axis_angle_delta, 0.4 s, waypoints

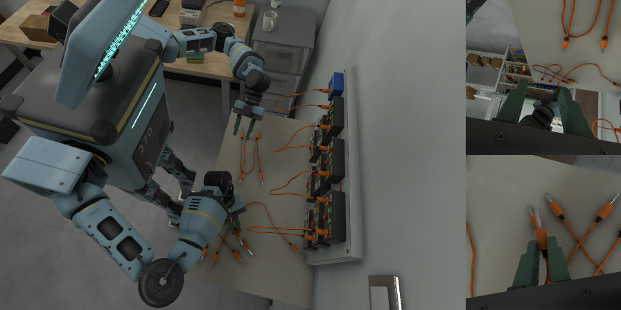R 430 -222 70, 39 -49 -78, -80 -60 -3, 13. L 377 117 163, -12 -74 -66, 99 -17 0, 41. Base. Camera 449 -366 896, -10 46 -88, 98 22 0

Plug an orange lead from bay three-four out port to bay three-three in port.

right position: -1.9 2.9 16.1; rotation: 0.29 -0.29 0.91 22.7; gripper: 0.0
left position: 0.0 0.0 -0.1; rotation: 0.94 0.05 -0.34 0.2
base: 0.0 0.0 0.0
